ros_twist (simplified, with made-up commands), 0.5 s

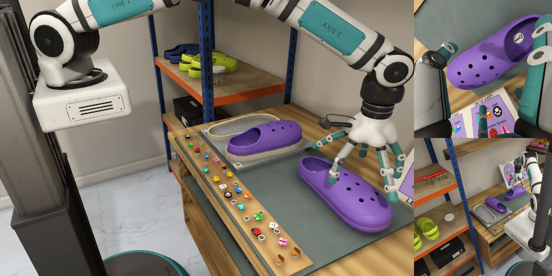R 632 -403 123, 0 2 -100, 100 -2 0, 147, tips 0 -82 147, 113 -37 129, 47 66 147, -48 65 147, -113 -36 129. Base. Camera 84 -767 541, 34 80 -49, 91 -41 -5

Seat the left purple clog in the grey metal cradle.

twist: {linear: {x: -0.001, y: 0.001, z: -0.035}, angular: {x: 0.00, y: 0.00, z: 0.00}}
gripper: {position: 0.147}
thumb: {thumb_x: 0.000, thumb_y: 0.000, thumb_z: 0.000}
index: {index_x: 0.000, index_y: 0.000, index_z: 0.000}
middle: {middle_x: 0.000, middle_y: 0.000, middle_z: 0.000}
ring: {ring_x: 0.000, ring_y: 0.000, ring_z: 0.000}
little: {little_x: 0.000, little_y: 0.000, little_z: 0.000}
cmd_vel: {linear: {x: 0.000, y: 0.000}, angular: {z: 0.000}}
